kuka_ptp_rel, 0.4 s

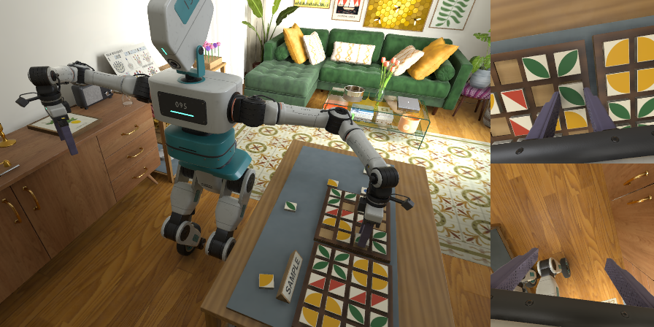R joints 127 81 -107 116 -76 105 -119, 350 -390 240, 0 0 -100, -42 -91 0, 128. L joints 100 117 -106 83 -94 83 58, 166 707 54, 0 0 -100, 100 3 0, 44. Torso joints 275. Base. Camera 951 598 818, -76 -32 -57, -40 91 2

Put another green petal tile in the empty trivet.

L: PTP_REL {A1 -0.03, A2 -0.36, A3 -2.56, A4 -0.63, A5 0.47, A6 -2.57, A7 -0.12}
L: GRIP(40.4)
